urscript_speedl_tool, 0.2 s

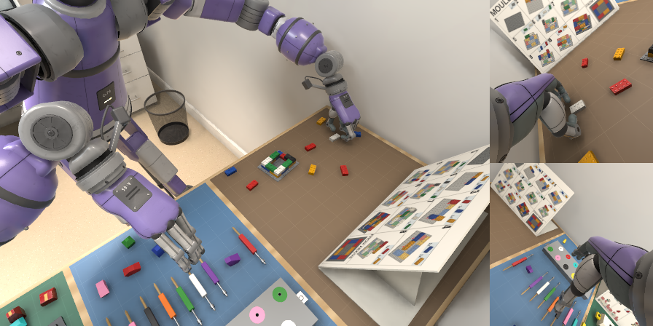R -140 430 231, 0 100 0, 85 0 -52, 96, tips 15 -12 123, 21 106 124, 4 106 125, -13 107 122. L 273 648 685, 0 100 0, -53 0 84, 16, tips 17 -25 107, 17 -69 108, 6 -43 74, -10 -40 66. Base. Camera 655, -3 75 67, 100 4 0

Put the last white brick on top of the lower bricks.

speedl(in_tool([0.000, 0.000, 0.000, 0.00, 0.00, 0.00]), a=5) # right
rq_move(0) # right
set_thumb([0.000, 0.000, 0.000]) # right
set_index([0.000, 0.000, 0.000]) # right
set_middle([0.000, 0.000, 0.000]) # right
set_ring([0.000, 0.000, 0.000]) # right
speedl(in_tool([-0.003, 0.002, 0.029, 0.00, 0.00, 0.00]), a=5) # left
rq_move(224) # left
set_thumb([0.005, -0.020, 0.000]) # left
set_index([0.005, 0.024, 0.000]) # left
set_middle([0.000, 0.000, 0.000]) # left
set_ring([0.000, 0.000, 0.000]) # left
set_base([0.000, 0.000, 0.00])
